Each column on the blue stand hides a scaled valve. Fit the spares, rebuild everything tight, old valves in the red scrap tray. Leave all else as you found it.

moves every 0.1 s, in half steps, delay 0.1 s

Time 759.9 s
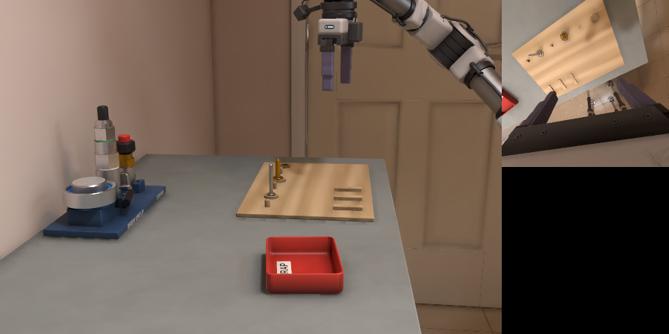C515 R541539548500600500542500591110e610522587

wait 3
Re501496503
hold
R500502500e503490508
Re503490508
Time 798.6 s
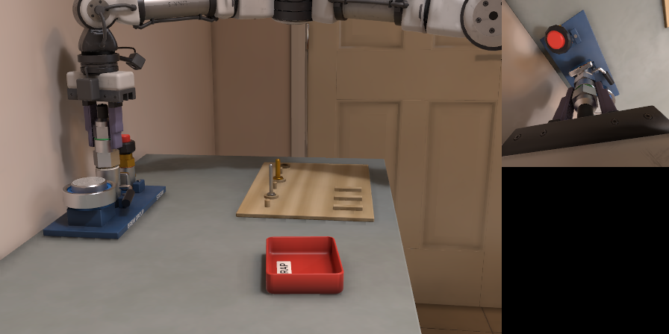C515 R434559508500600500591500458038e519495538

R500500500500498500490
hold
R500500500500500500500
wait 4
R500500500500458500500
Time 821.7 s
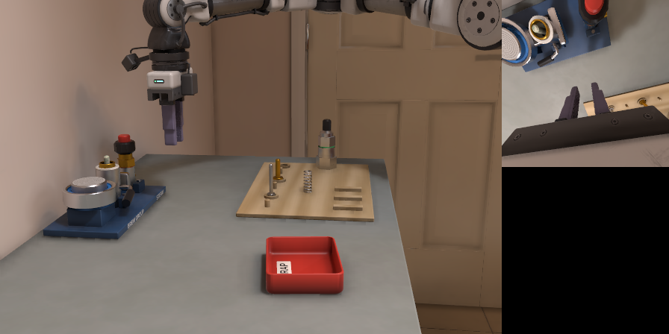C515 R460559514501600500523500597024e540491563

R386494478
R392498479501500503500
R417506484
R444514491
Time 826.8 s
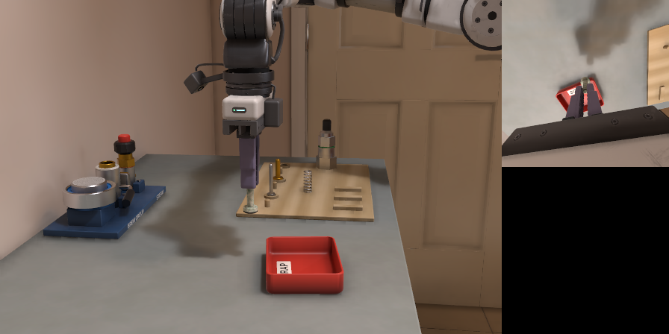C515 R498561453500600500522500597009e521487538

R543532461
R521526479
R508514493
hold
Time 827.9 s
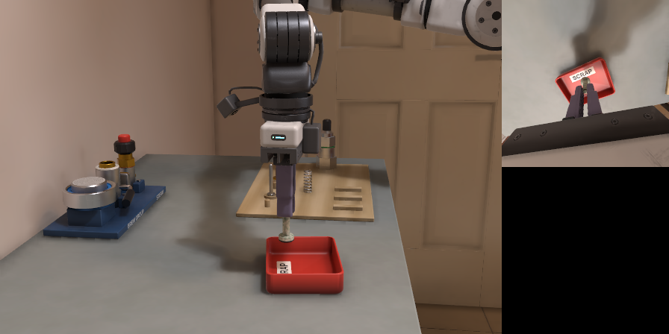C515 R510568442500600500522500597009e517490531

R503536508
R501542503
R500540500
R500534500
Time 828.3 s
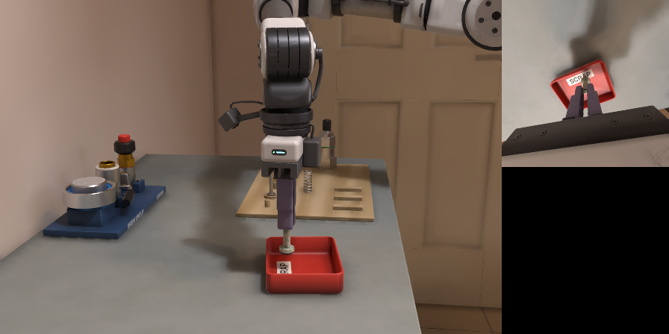C515 R510574443500600500522500597009e517493531

R500520500
R500512500500500500516
hold
hold
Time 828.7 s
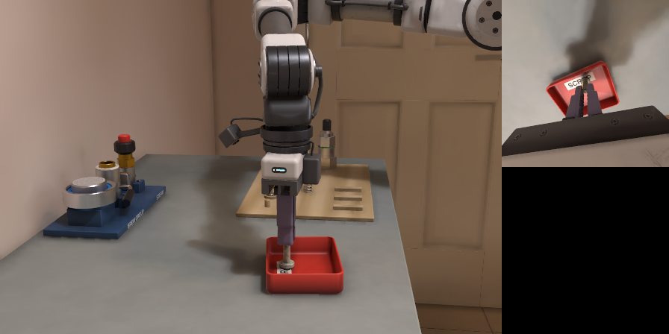C515 R510579443500600500522500597009e516496531

hold
hold
hold
hold
R500484500
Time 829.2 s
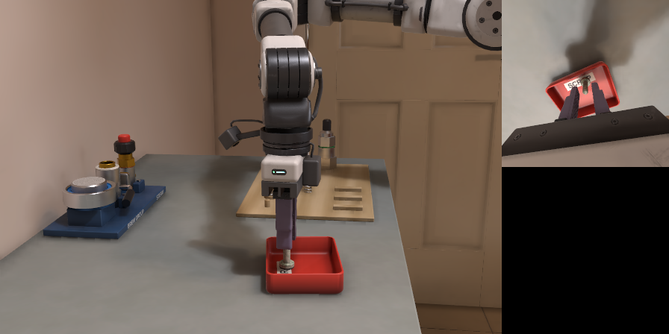C515 R510580443500600500522500597025e516496531

R496468505500500500530
R479458525
R460462552
R441466571
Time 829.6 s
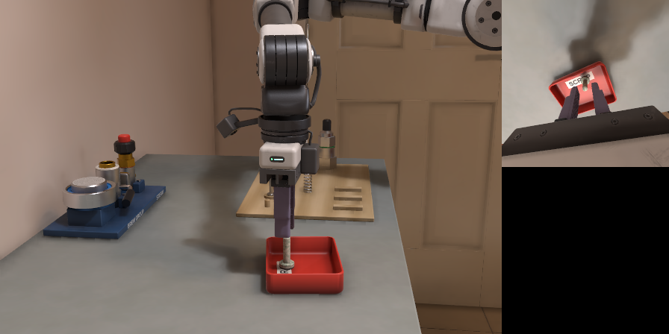C515 R509575445500600500522500597025e517493533

R433472583
R427476587
R428478589
R428478589
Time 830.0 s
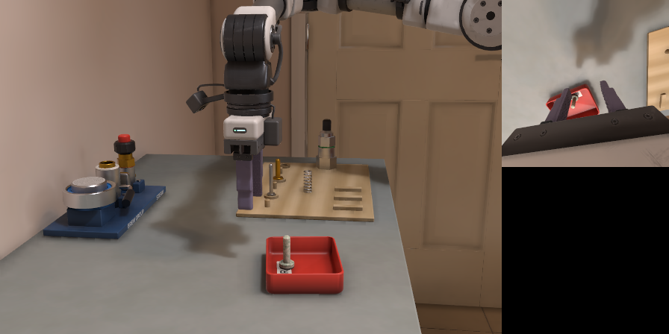C515 R496569460500600500522500597055e524490544

R428478589
R427476587
R427476587
R427476587
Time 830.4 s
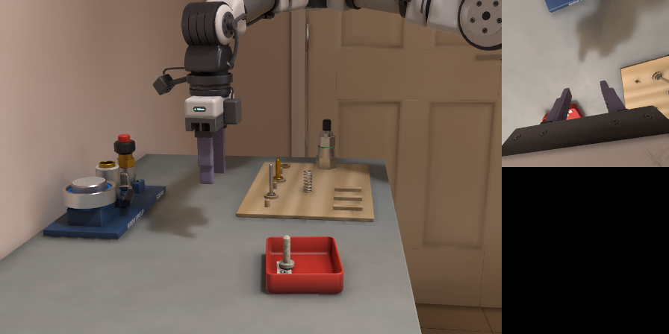C515 R481564478500600500522500597055e530489553

R426478589
R427478587
R428478589
R428476589
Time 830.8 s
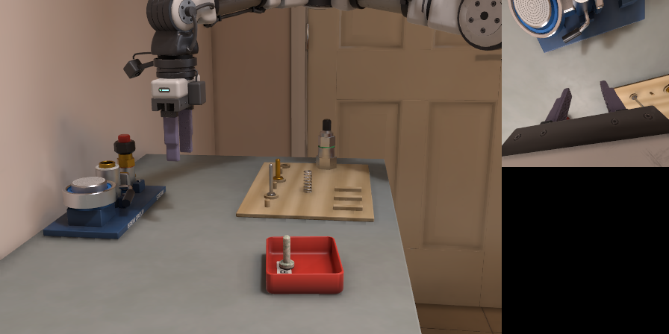C515 R466560495501600500522500597055e533489556

R428476589
R427476587
R427478587
R428484585
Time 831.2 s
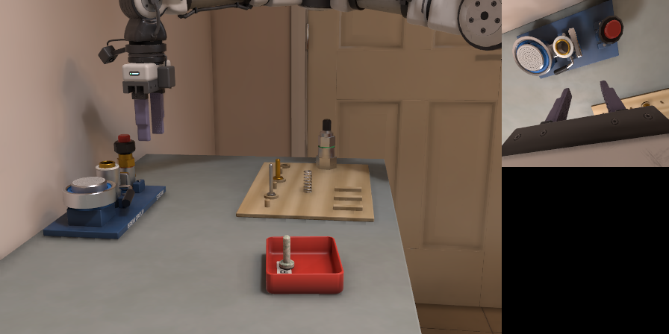C515 R452555513501600500523500597055e532489555

R432492580
R449508560
R466518537
R485516517
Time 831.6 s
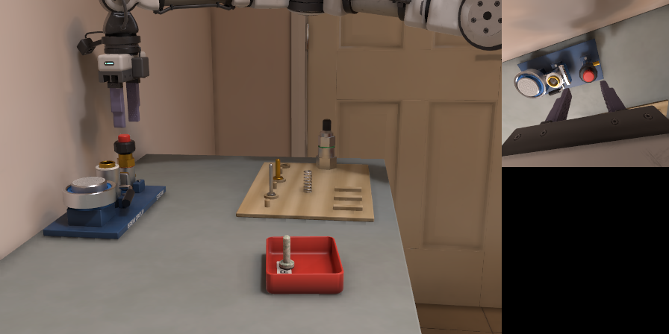C515 R439553529501600499523500597055e527492549

hold
R500502500
hold
hold
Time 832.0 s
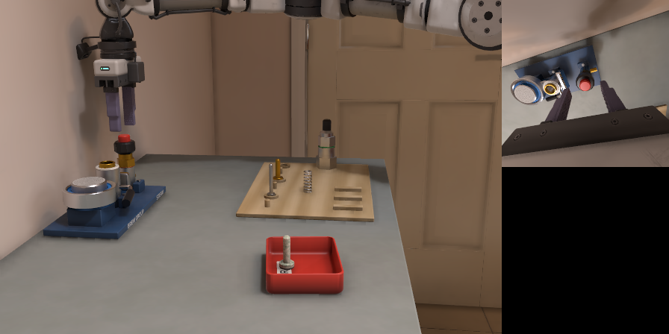C515 R437555531501600500522500597055e526493548

hold
hold
R500518500
R501538498
R501548498
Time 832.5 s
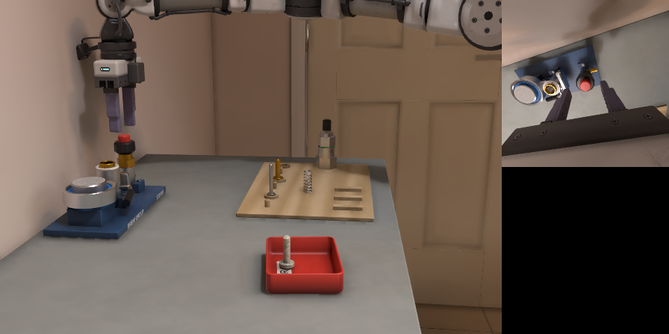C515 R437556531500600500523500597055e526494548

R500542500
R499528502
R498516499
R498506499
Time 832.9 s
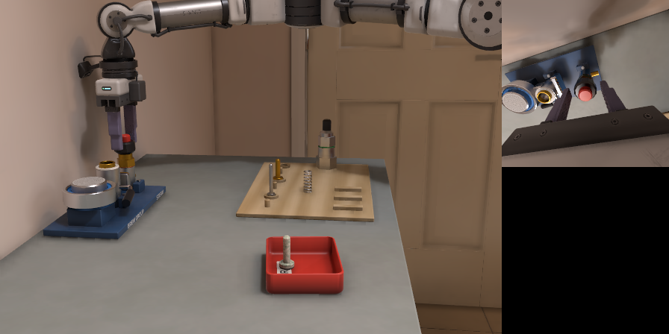C515 R437565531501600500522500597055e526498548

hold
hold
R502500501500500500460
R502500501500500500460
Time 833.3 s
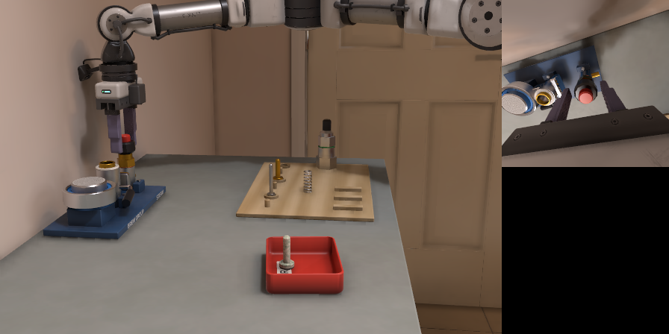C515 R437566530501600500522500597055e525498548

R500500500500500500460
hold
hold
R500500500499500502460
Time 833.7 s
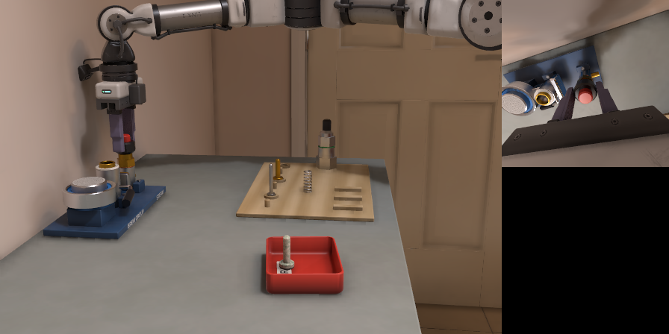C515 R437566530501600500522500597040e526498548

hold
R500500500500500500500
R500496500
R500488500
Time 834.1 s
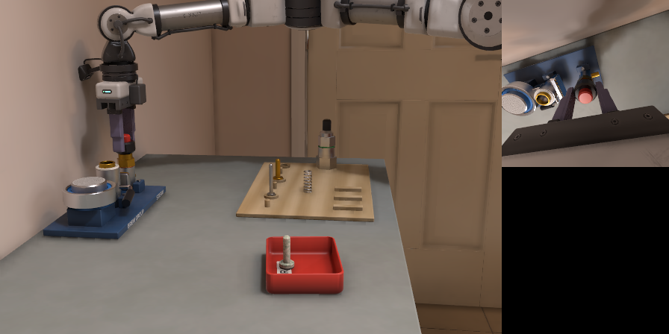C515 R437566530500600500523500597039e526498548

R500480500
R500474500
R501470498
R501458498
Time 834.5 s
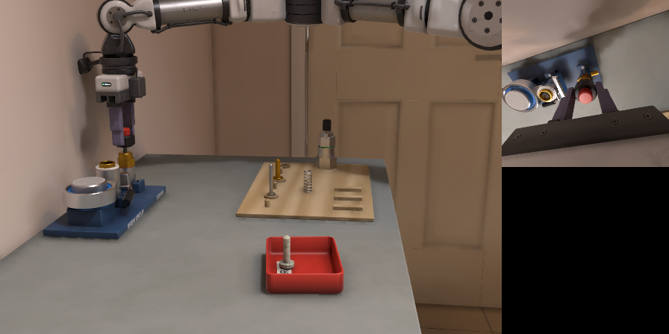C515 R437562531500600500522500597039e526497548

R517454497
R543462490
R576482481
R601496475
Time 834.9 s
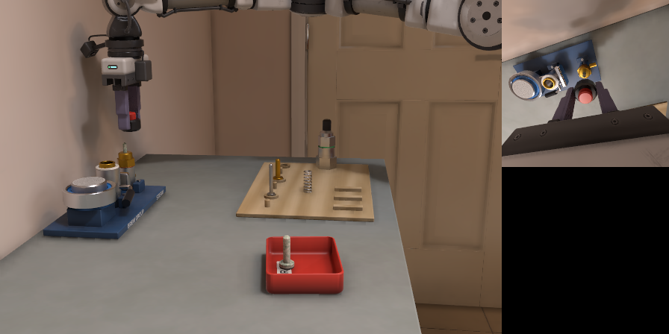C515 R442554529500600500523500597039e529492551

R616506472
R621508470
R621510470
R621512470499500497500
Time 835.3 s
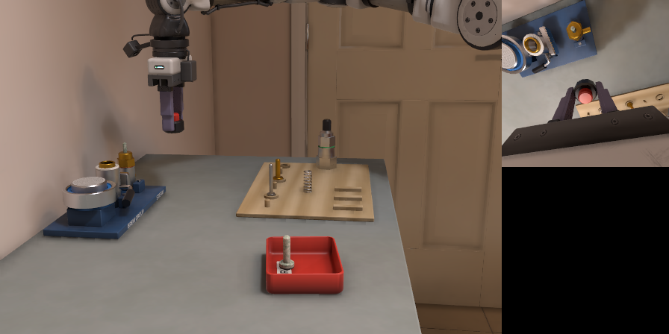C515 R465555524499600500522500597039e543488565

R620512472
R620514472
R620518472
R619524471
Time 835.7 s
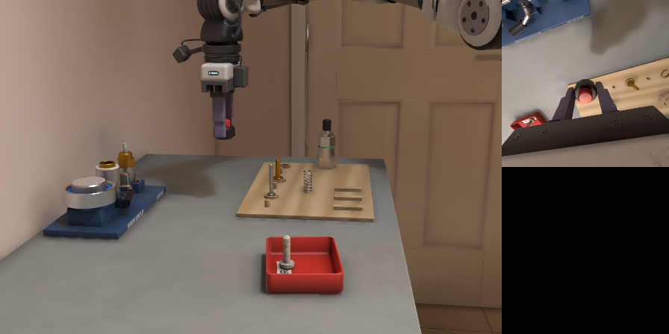C515 R488557518499600500522500597039e557485574

R616534472
R611546472
R599562475
R581578479
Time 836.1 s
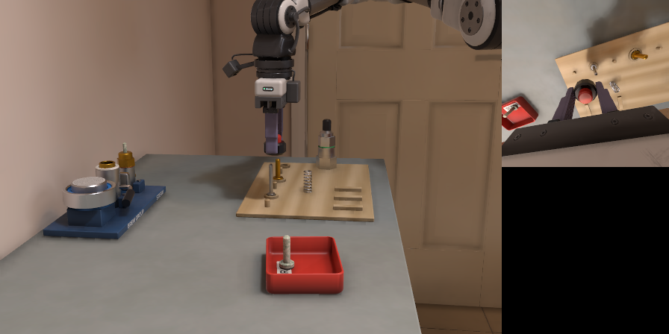C515 R511564513499600500522500597039e569485579

R555580487
R530568492
R511544496
hold
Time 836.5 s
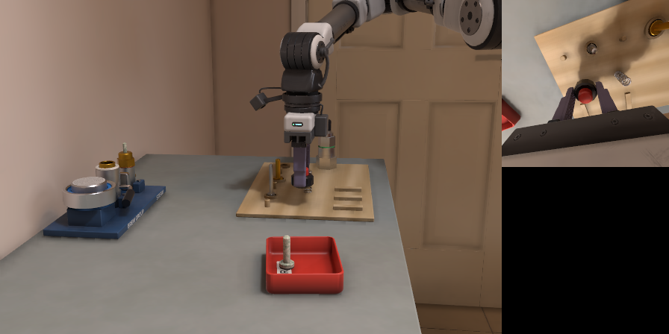C515 R521579511500600500522500597039e572492581

R498504499
hold
R500500500
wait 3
R507510508
R514520513
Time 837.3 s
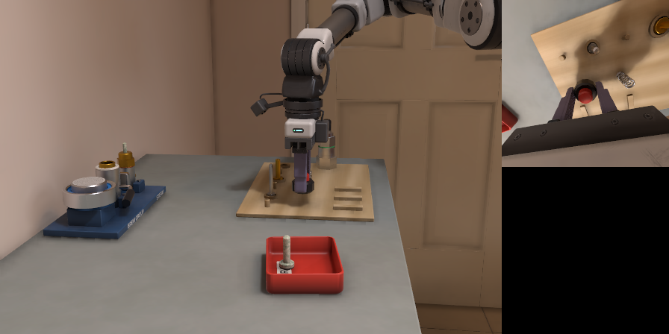C515 R521580510500600500522500597039e571493581

R514528513
R506528505
R502522501
R500514500500500500515
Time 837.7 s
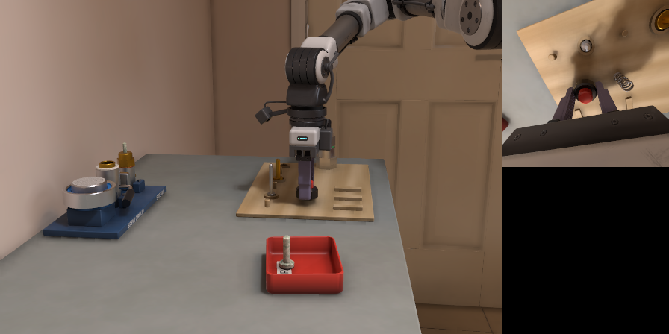C515 R523585513500600500522500597039e573495582

hold
hold
hold
hold
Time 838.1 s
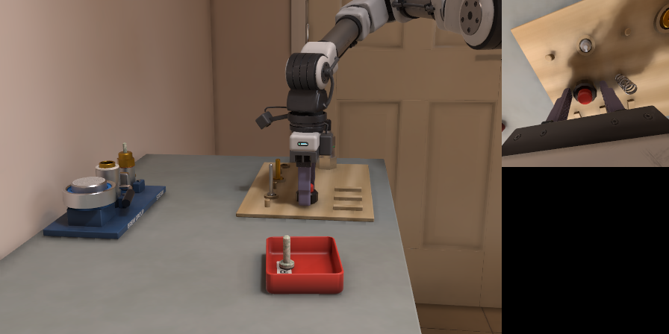C515 R523587513500600500522500597053e573496582

hold
R500480500
R500458500
R500432500
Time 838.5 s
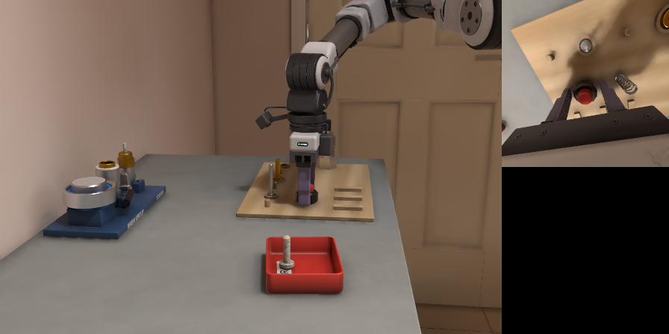C515 R523586513500600500522500597054e573496582

R496420500501502498490e512458497
R475426506501510498500
R448442510500520500500
R421460517500530500500
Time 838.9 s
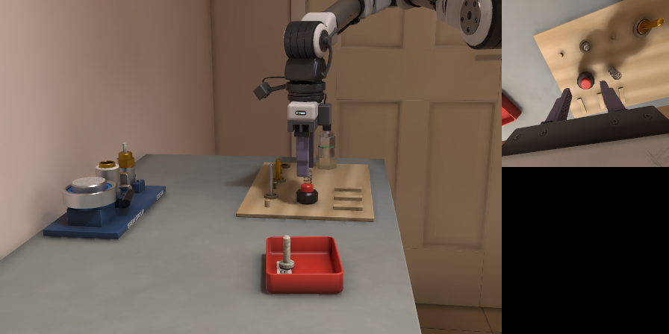C515 R522573513500600500523500597054e575488581

R401470521500536500500
R391478523500542500500
R388484524500542500500
R390486525500542500500
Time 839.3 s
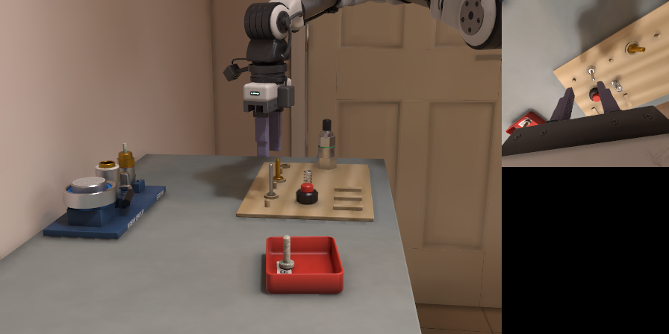C515 R503565517501600500547500588044e567486578

R390488525501542503500
R388486524501542503500
R388486524499540502500
R390486525500540500500
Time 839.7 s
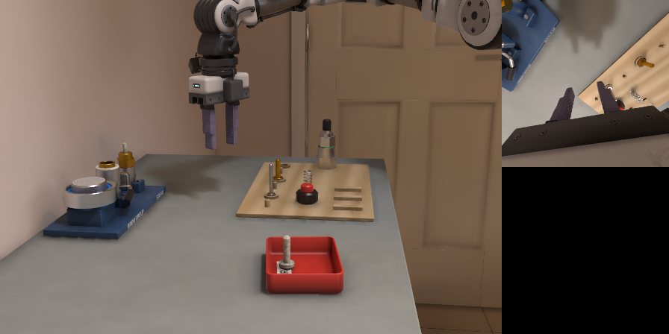C515 R484562521500600500568500574044e554486572

R390488525502542501500
R389486522502542501500
R388486524501542503500
R391488523501542503500
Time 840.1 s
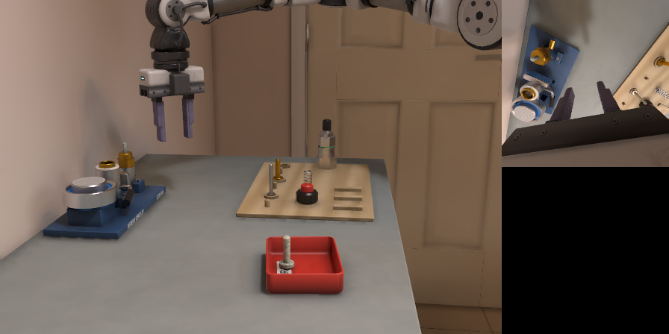C515 R460559526501600500588499548044e541488563

R400494523501540503500
R423502516499534502500
R449510513500526500500
R475510506502514501500
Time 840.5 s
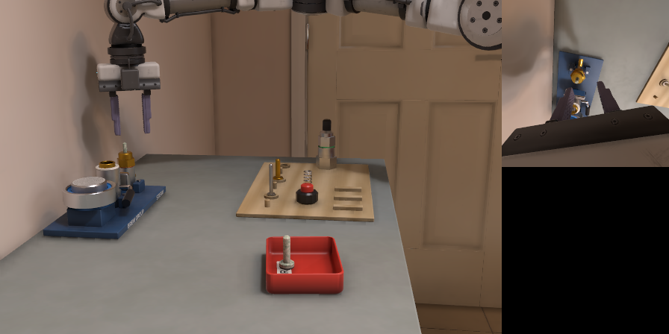C515 R440558530501600499597499523044e528492551

hold
R499500502
hold
hold
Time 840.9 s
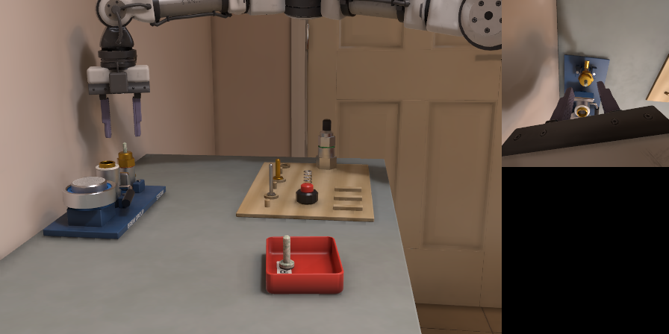C515 R437559530501600500599499517044e526493548

hold
hold
R502514501500490500500
R501530503500480500500
R501544503500472500500
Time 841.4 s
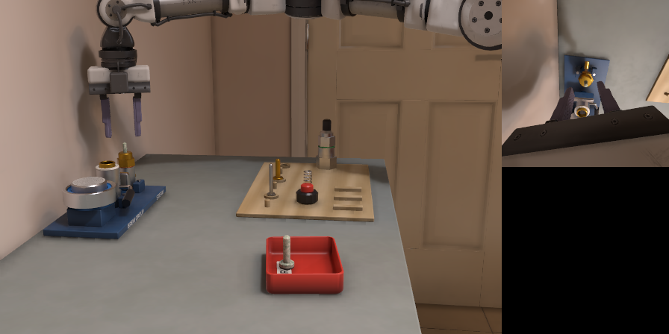C515 R437560531500600500598500519044e526493548

R501548503500474500500
R502544501500482500500
R500538500
R498526499
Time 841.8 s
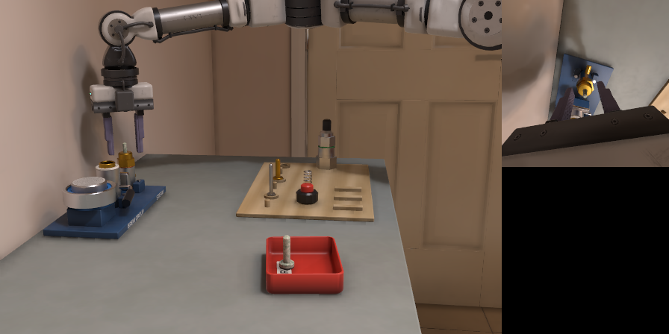C515 R438569531500600500594499535044e526498548

R498514499
R500504500
hold
R502500501500500500460
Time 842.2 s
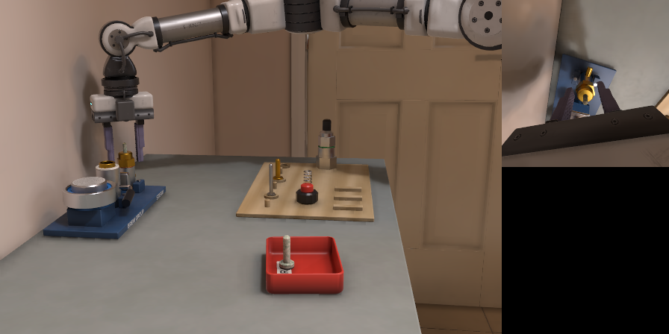C515 R437572531500600500593500536044e525500548

R500500500500500500460
R500500500500500500460
hold
R500500500500500500467
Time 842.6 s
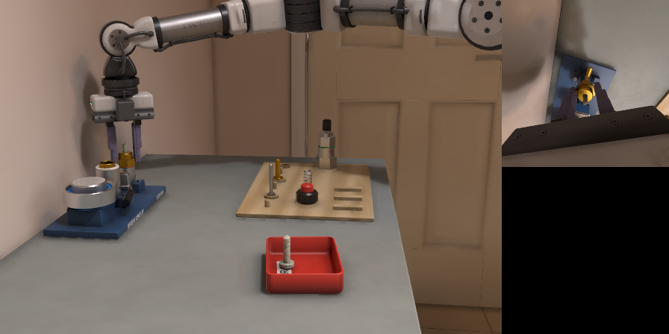C515 R437572531500600500593500536031e525500548

hold
R502500501500492500500
R502500501500478500500
R502500501500456500500
R502500501500432500500
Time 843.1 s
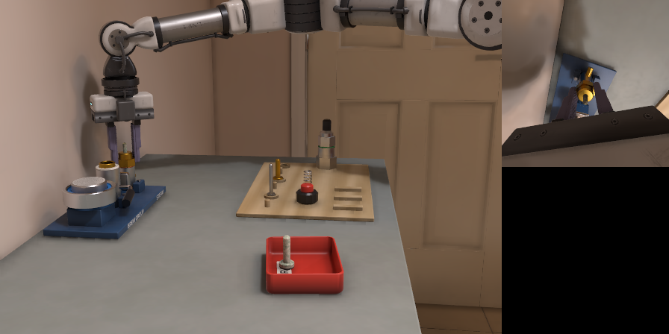C515 R437572531500600500591500541031e525500548

R502500501500416500500
R502500501500412500500
R502500501500412500500
R502500501502412501500
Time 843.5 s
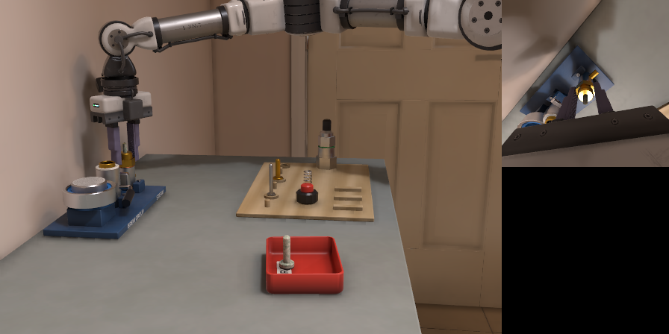C515 R437572531500600500560500580031e525501548

R504500502502420501500
R503500504502436501500
R503500504500458500513
R503500504500478500500
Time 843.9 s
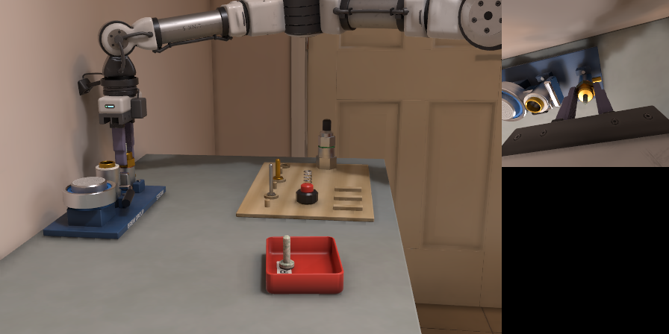C515 R437572530500600500511500599031e525502548

hold
hold
hold
hold
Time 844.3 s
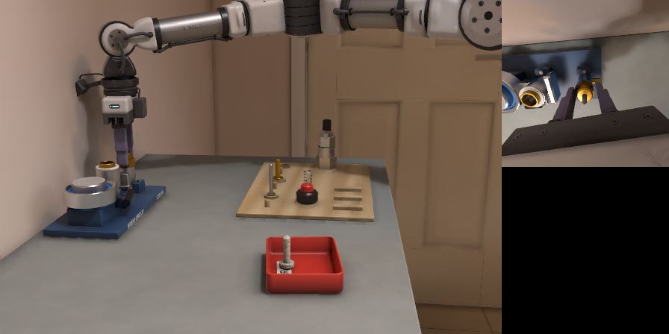C515 R438572531501600500502500600044e526502548

R498500499500526500500
R500500500500570500500
R500500500500606500500
R500500500500620500500
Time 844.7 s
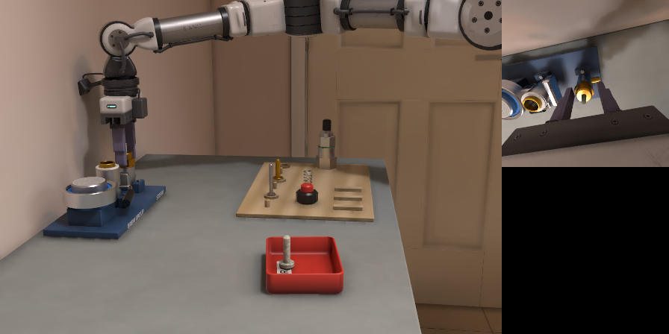C515 R437572531500600500522500598044e526502548

R500500500500622500500
R500500500498622499500
R500500500498622499500
R500500500498622499500
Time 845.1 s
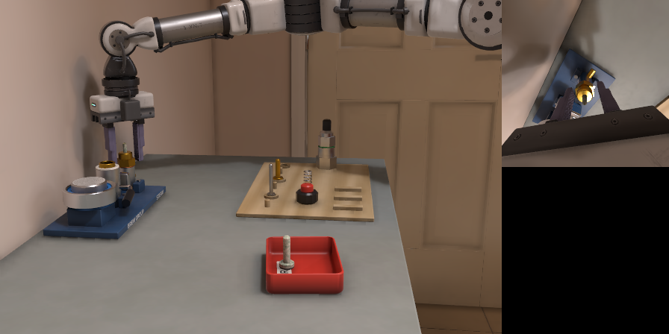C515 R438572531500600500581500559044e526501548

R501500498500622500500
R500500500500622500500
R500500500500596500500
R500500500498552499500
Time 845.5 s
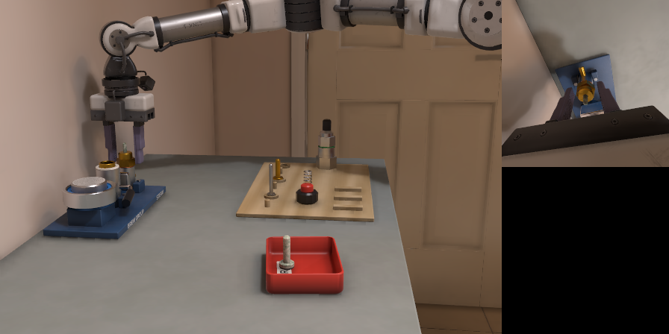C515 R438572531500600500595500470044e526499548

hold
R500500500500502500500
R500500500502500501460
R500500500500500500460
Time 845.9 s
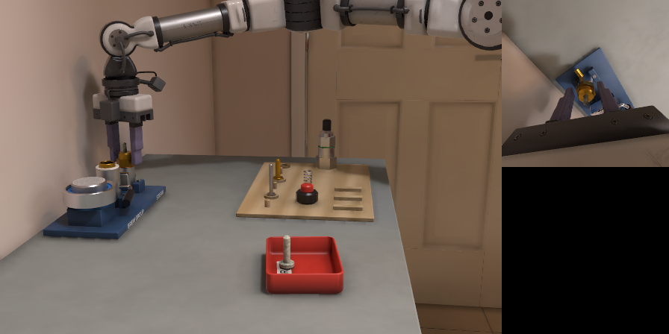C515 R438572531500600500586499448044e525499548

R500500500500500500460
hold
hold
R499498502500500500469
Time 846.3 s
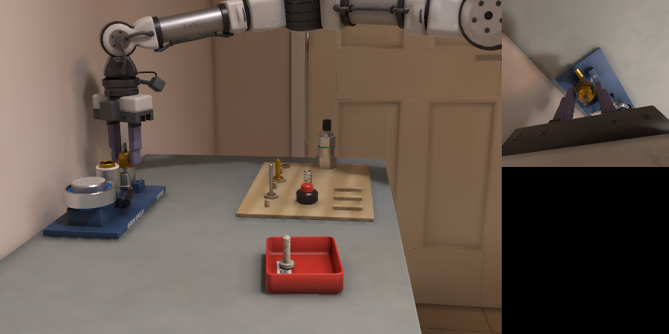C515 R438572531500600500586500448037e525499548

hold
hold
R499498502500476500500
R499498502500436500500
R499498502500402500500
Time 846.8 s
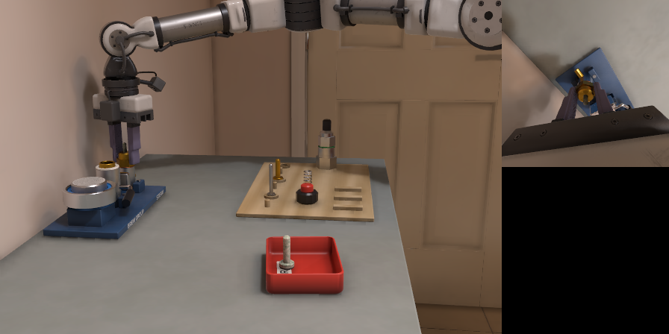C515 R438572531500600500588500452031e525499548

R500498500502388501500
R500498500501386503500
R500498500501388503500
R500498500501388503500
